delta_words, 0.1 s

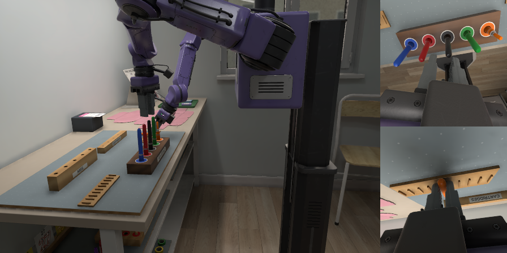R -176 347 1193, -57 82 8, -14 0 -99, 11. L -151 200 926, 0 100 0, 50 0 87, 24. Base. Camera 1183, -1 26 96, 100 3 0

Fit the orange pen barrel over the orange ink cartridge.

R up 18 cw 2 tipright 2 close 11 L right 0 B500500500
